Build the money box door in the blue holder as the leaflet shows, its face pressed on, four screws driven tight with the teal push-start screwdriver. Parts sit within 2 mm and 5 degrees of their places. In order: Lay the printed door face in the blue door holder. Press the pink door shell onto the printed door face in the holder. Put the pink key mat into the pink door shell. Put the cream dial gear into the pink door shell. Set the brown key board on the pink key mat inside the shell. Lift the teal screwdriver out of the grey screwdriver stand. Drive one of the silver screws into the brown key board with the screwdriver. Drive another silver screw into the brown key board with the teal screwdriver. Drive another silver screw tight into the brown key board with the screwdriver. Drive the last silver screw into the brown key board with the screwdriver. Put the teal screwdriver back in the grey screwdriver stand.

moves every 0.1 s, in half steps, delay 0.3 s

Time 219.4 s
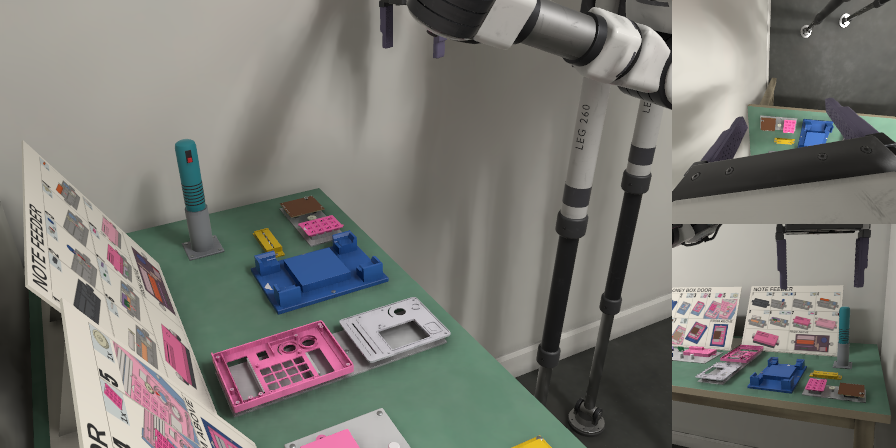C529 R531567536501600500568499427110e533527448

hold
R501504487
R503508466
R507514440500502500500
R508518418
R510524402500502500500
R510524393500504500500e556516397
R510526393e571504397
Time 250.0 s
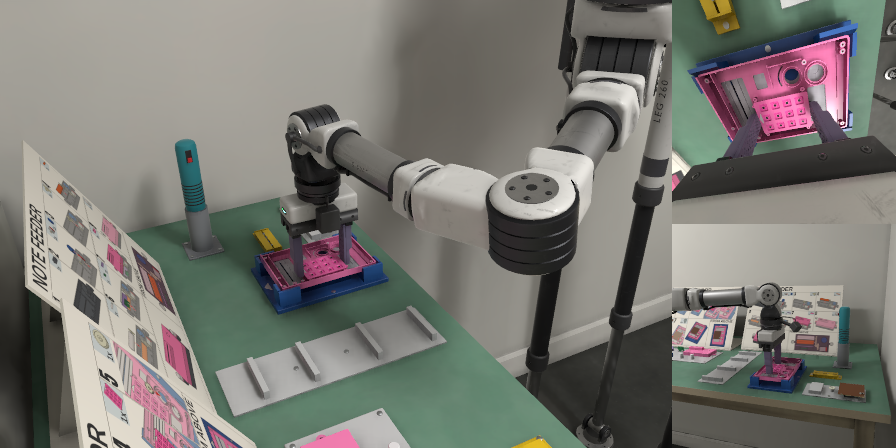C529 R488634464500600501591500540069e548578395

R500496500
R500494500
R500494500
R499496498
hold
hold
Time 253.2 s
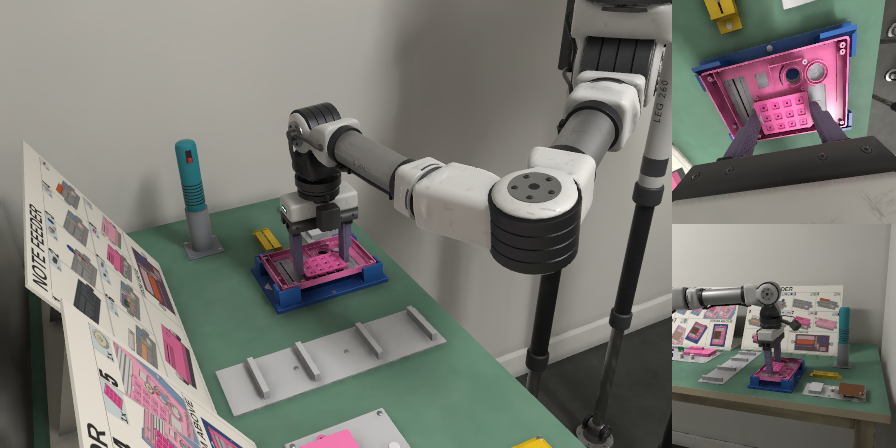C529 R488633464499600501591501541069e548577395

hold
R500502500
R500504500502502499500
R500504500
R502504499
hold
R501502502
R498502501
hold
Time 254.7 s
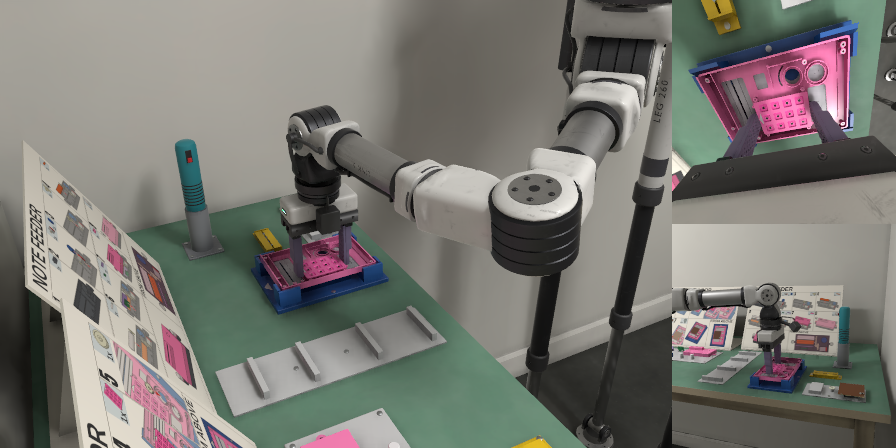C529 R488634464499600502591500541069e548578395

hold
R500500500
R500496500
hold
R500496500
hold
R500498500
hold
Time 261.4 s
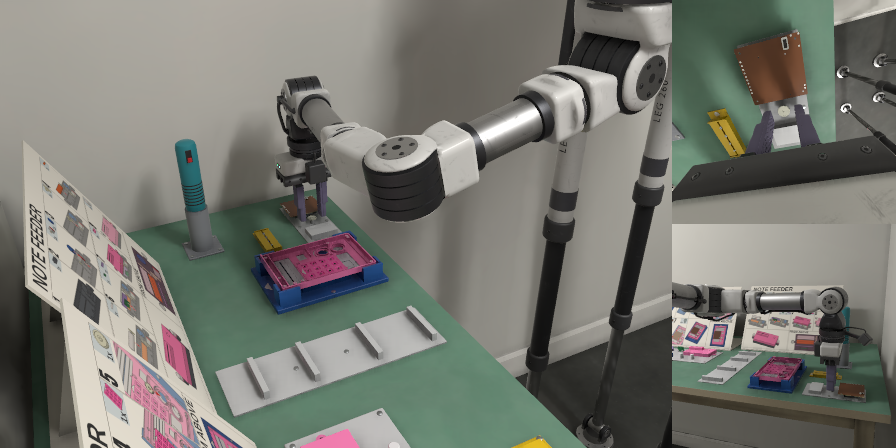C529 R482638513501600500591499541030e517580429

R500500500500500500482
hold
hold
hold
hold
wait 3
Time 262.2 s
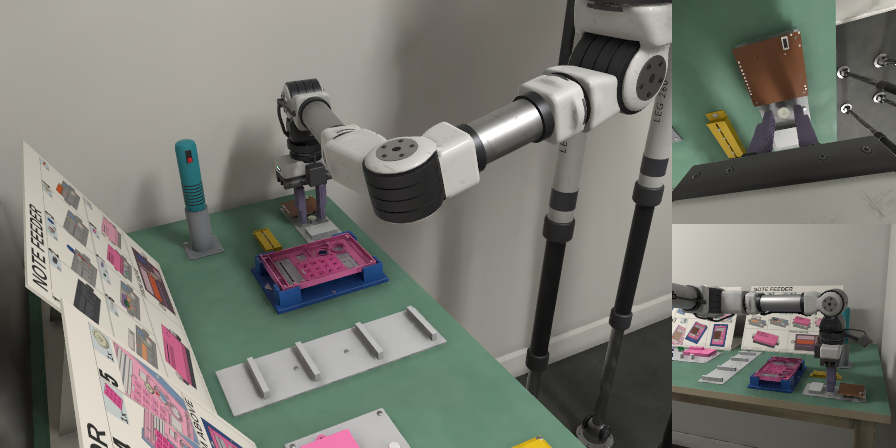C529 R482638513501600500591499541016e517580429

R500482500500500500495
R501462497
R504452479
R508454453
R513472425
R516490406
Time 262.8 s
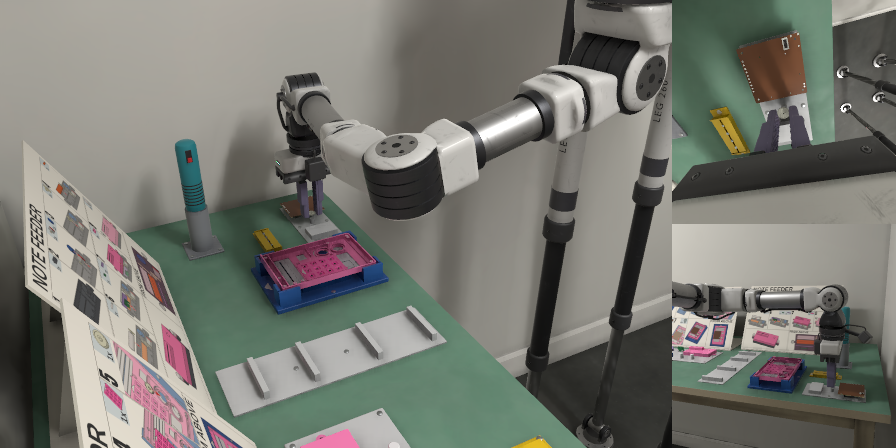C529 R483633512501600500591499541015e517576427

R517500399e559504424
R518502401e563506429
R517504410e561504439
R513508425e553502451
R508516453e534508472
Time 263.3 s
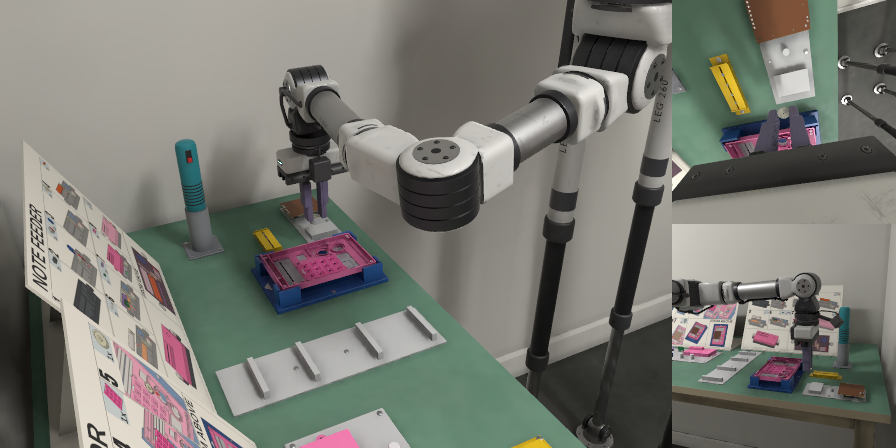C529 R486628490500600501591499541015e531575408

R503522481
R500518496
R500510500
hold
hold
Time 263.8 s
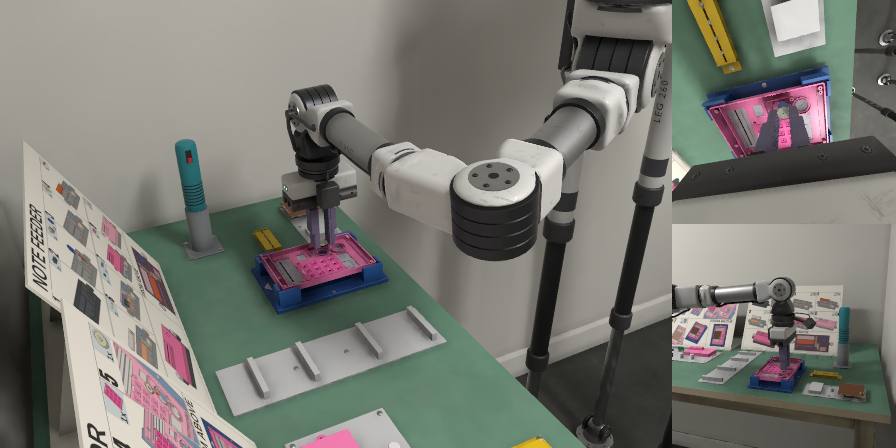C529 R489632476501600501591499541015e539577401

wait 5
R499506498
R499510498
R500508500
hold
hold
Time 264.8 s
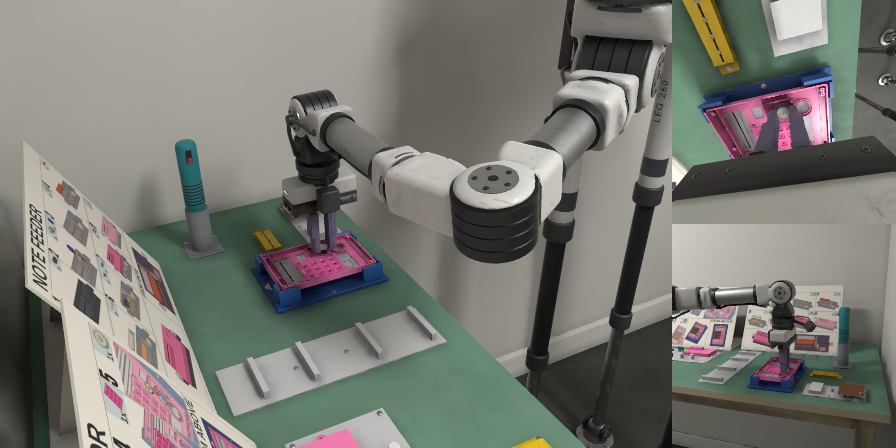C529 R489633476501600501591499541015e539578401

hold
hold
R500500500500502500510
R500500500500502500507
hold
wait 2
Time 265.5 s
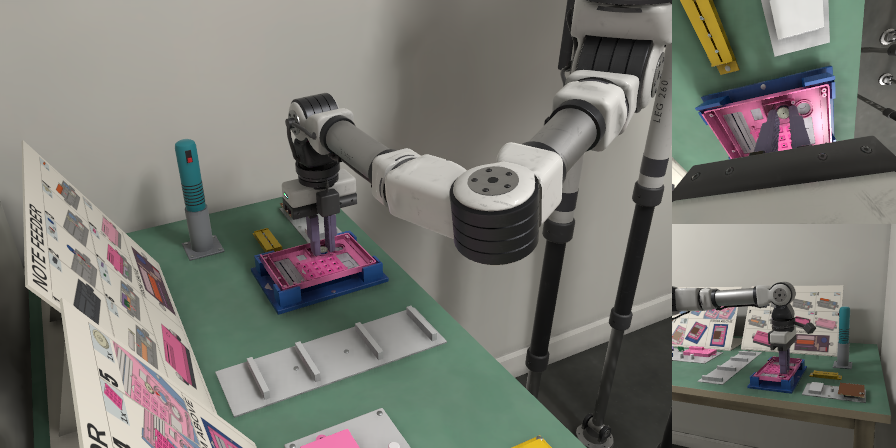C529 R489634476501600501592499540015e539578401

hold
hold
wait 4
R501484502
R499468507500500500540
R492470536500500500540
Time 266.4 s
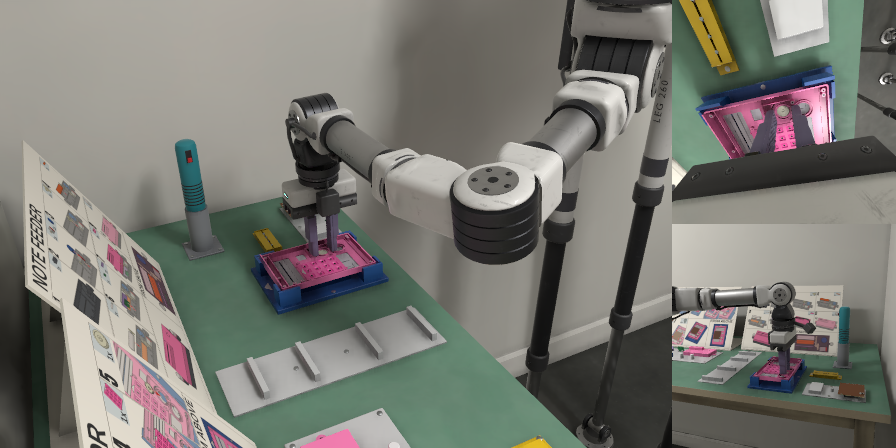C529 R489634476501600501592499540022e539578401

R484484568500498500540
R479494588500500500540
R478498595500500500540
R479498596500500500540e439504576
R479500596500500500533
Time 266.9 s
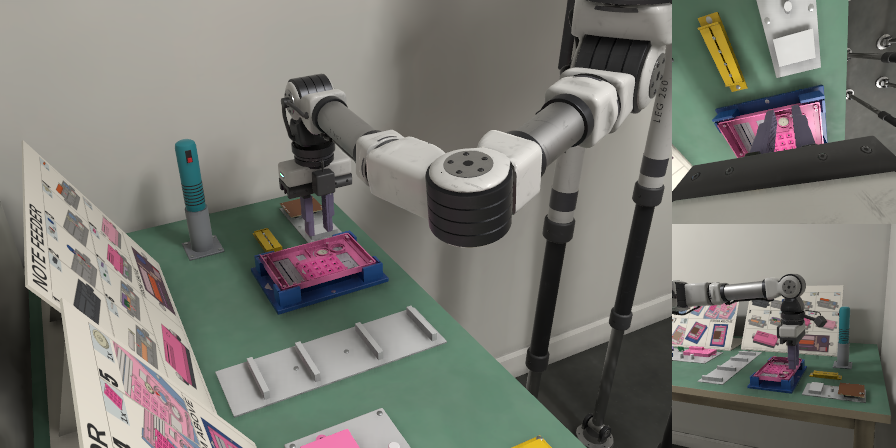C529 R486628488501600500591499541037e530575410

R479502596
R479500592
R482508580
R487516560
R493522534
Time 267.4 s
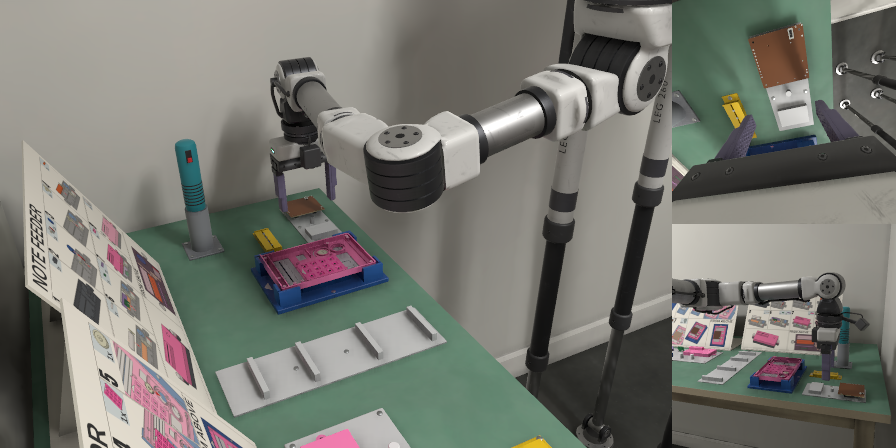C529 R480628514501600500591499541084e515574431

R497522512
R499516503
R500508500
hold
hold
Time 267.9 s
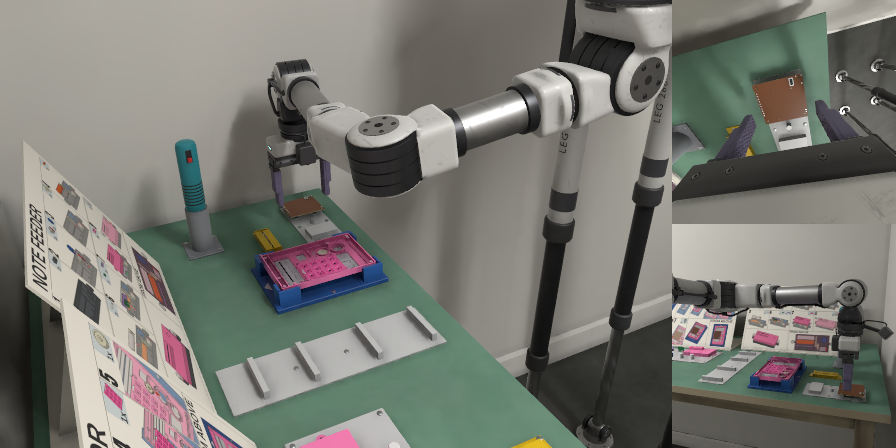C529 R478633523501600500591499541084e512576439

hold
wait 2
R500510500
R499520498
R499524498
R500520500
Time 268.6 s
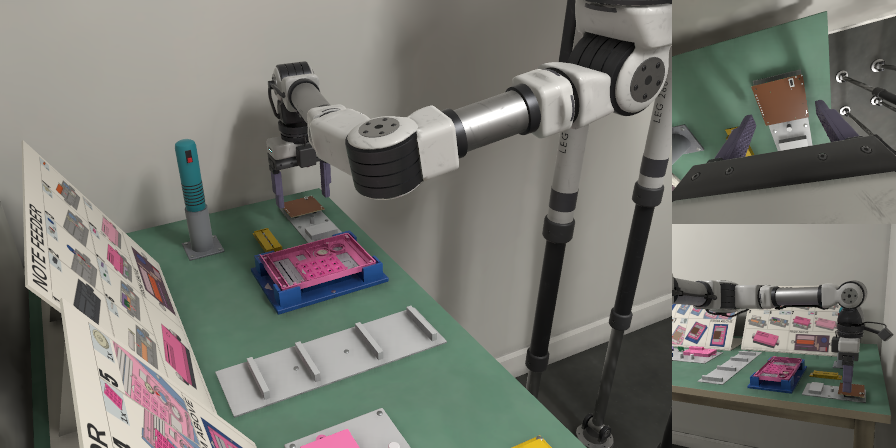C529 R478634523501600500591499541084e512576439

R500512500
hold
hold
R500500500500500500482
hold
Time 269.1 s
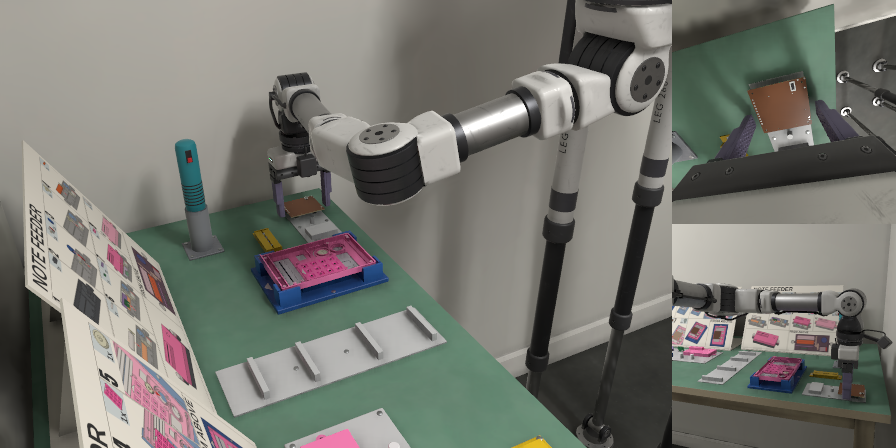C529 R478638523501600500591499541084e512578439

hold
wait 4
R500498500500500500496
hold
R500500500
hold
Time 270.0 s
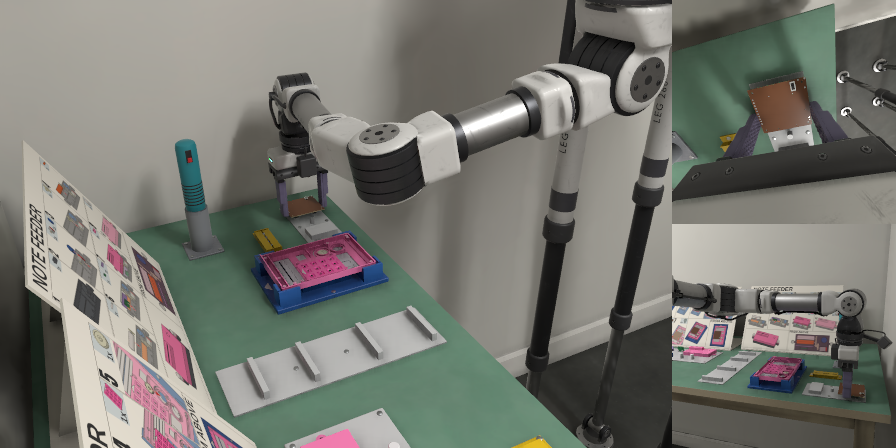C529 R478638523501600500591499541069e512578439

R500498500
R500480500
R502462495e501492493
R504454474e507486475
R509458450
R514474422
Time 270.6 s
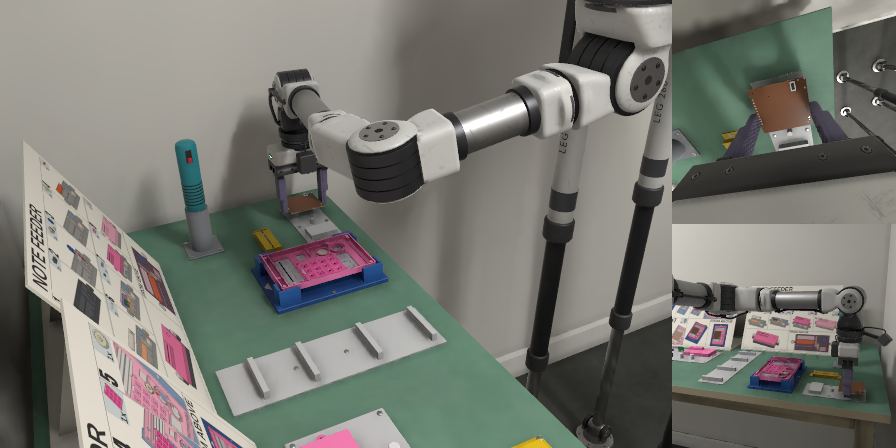C529 R478634522501600500591499541069e512577439

R518490405
R519500398
R519500398
R519500398e561504424
R518500396e565504428
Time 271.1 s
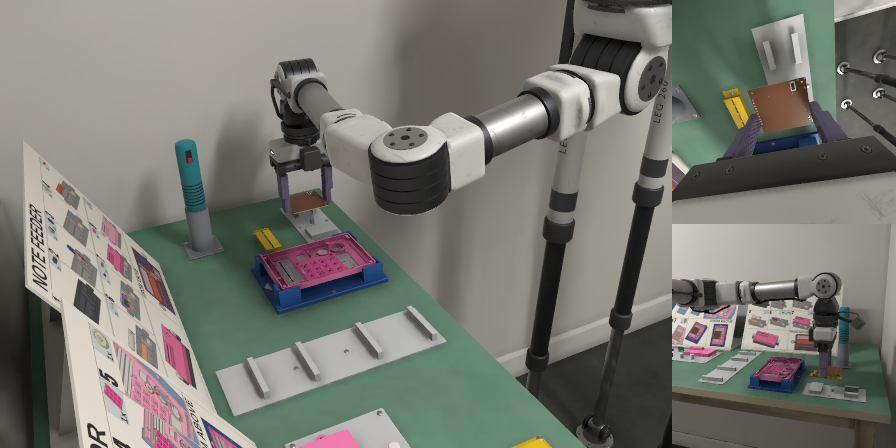C529 R482628501501600500591499541069e521574420

R518502396e570502430
R519502398e571498437
R518502407e566500447
R516502421
R510510452
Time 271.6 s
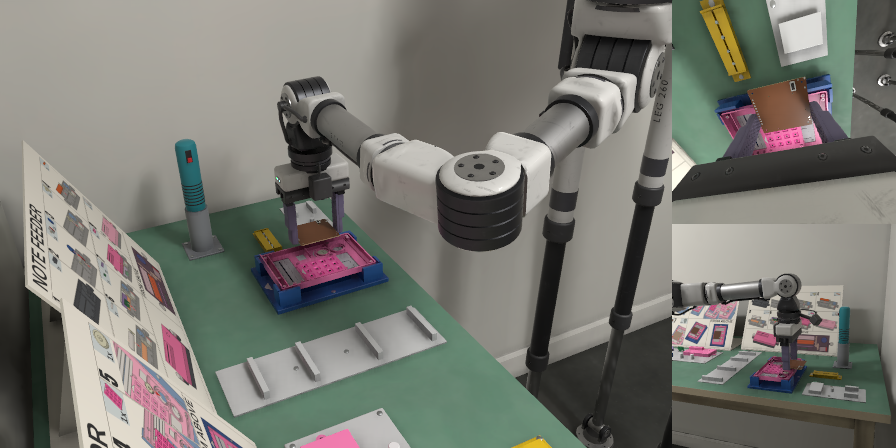C529 R487628474501600501591499540069e540575400

R503518477
R501518493
R499510498
hold
hold
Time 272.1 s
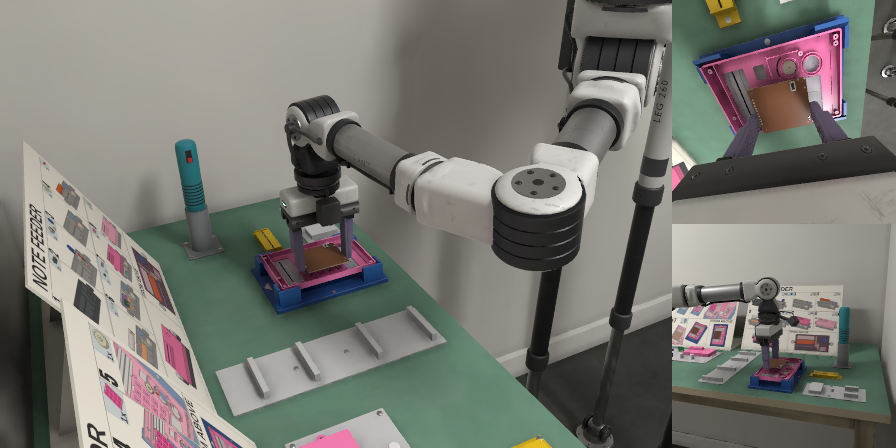C529 R489631462501600500591499541069e549576394

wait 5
R500506500
R502512499
R502514499
R500510500
hold
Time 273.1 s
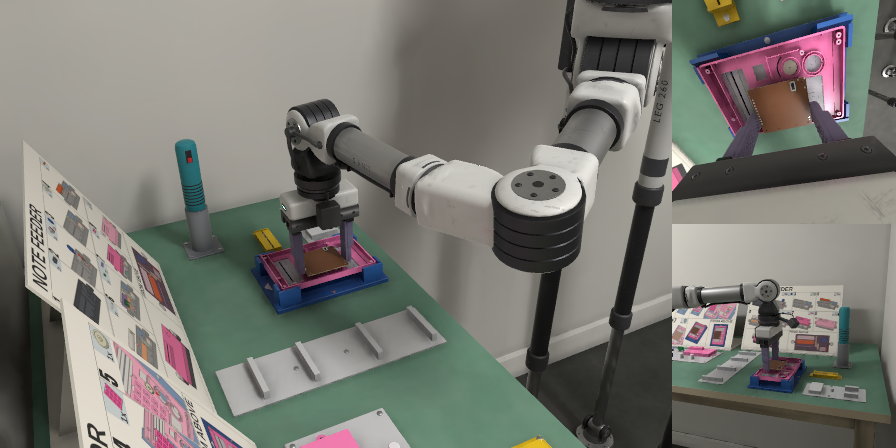C529 R489632462501600500591499541069e549577394

R500502500
hold
hold
hold
hold
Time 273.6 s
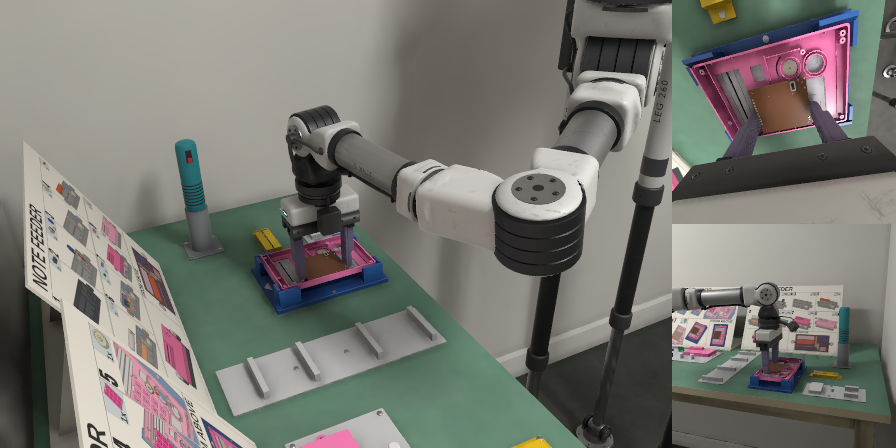C529 R489634462501600500591499541069e549577394

R498502501501500502500
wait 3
R500500500501500502510
R500500500501500502508
hold
hold
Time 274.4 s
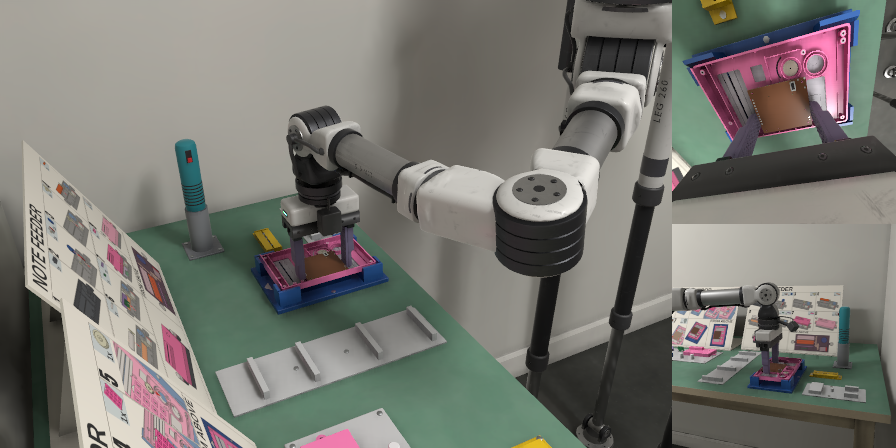C529 R489634462500600501591500541069e549577394

hold
hold
hold
hold
R498480501
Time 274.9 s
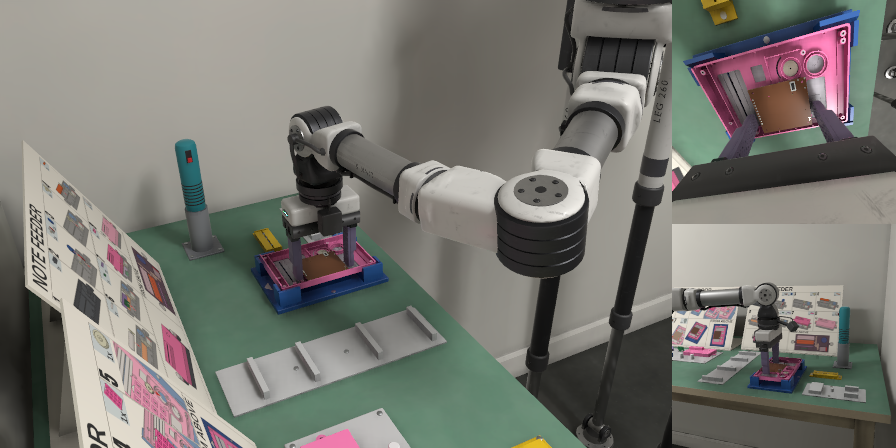C529 R489634462499600501591500541077e550578394

R493458505500500500481
R476440515
R455430526
R440426537
R432428540
R429430542e434466555
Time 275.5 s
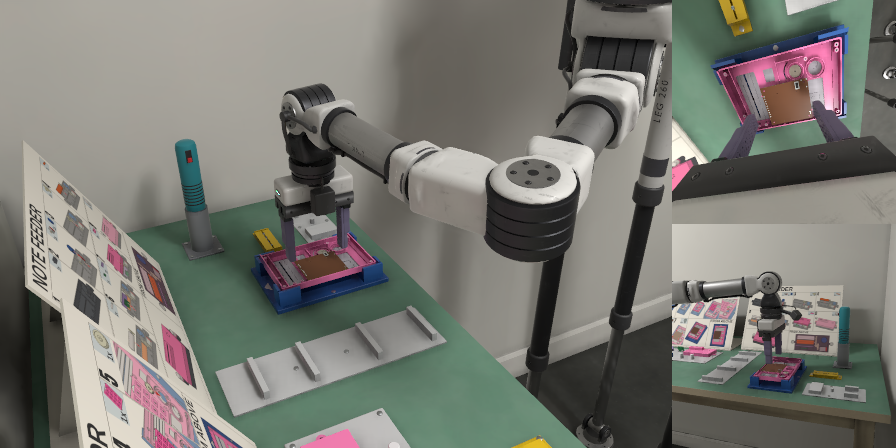C529 R484622465499600501591500541070e543571397

R429430542500500500500
R430430544
R430430544e447426564
R429430542500500500500e452426569
R429430542
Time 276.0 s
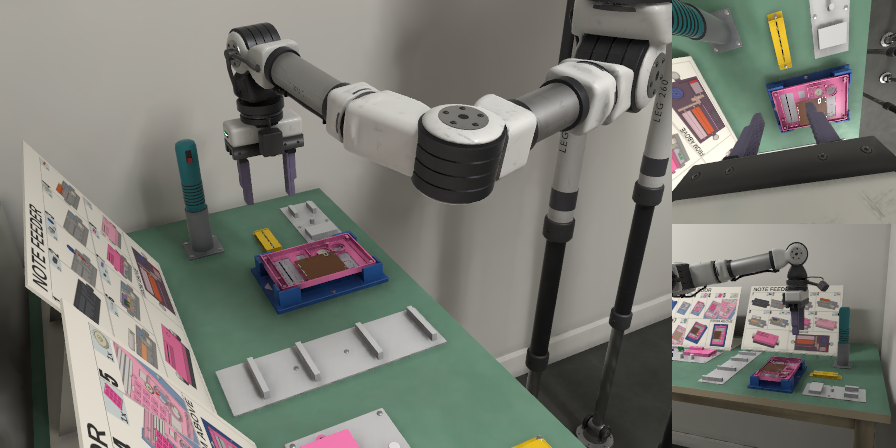C529 R465603476500600501591499541058e526560411

R426440545
R423454544
R425474543
R432490540498500501500
R447502529
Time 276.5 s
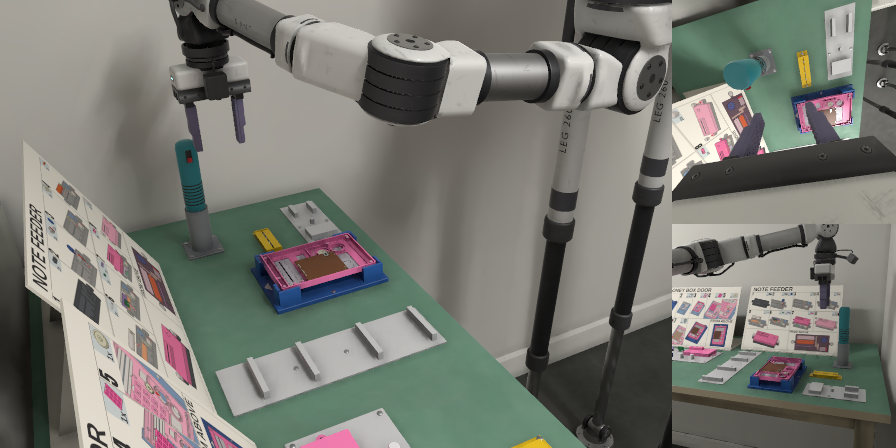C529 R445586488501600501591499541058e514546433

R467508519
R483510507
R492508501
hold
hold
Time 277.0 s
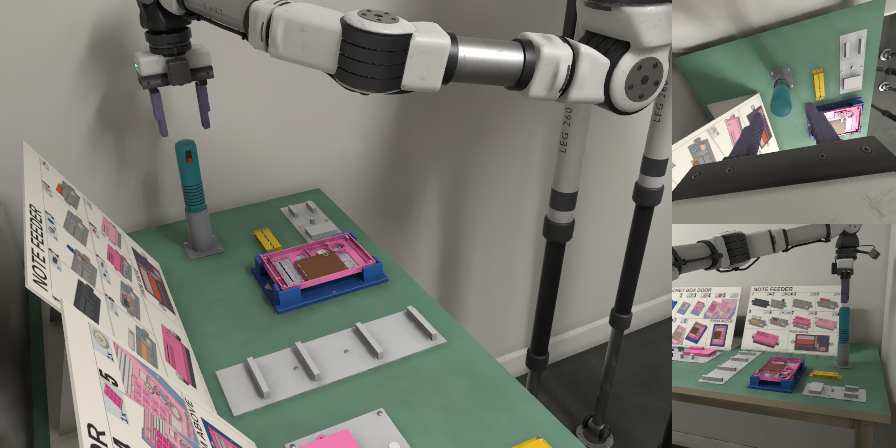C529 R433586495501600500591499541058e509544449

hold
hold
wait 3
R502518499
R501538497
R500558496
